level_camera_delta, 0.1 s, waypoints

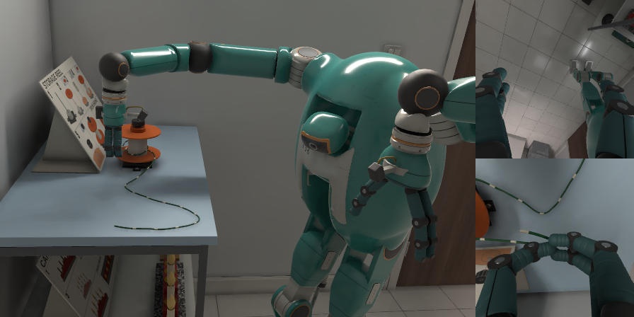R -287 449 1068, 0 100 0, 13 1 -99, 0, tips 0 -7 130, 12 1 130, -12 1 131. L 290 363 640, -1 100 -1, -53 0 85, 126, tips 0 75 145, 12 -74 147, -12 -74 147. Base. Camera 554, 3 37 93, 100 -9 0

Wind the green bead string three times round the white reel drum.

R538494458500500500501t500516487i500491492m500487491 L500501500501500499500 B500501500
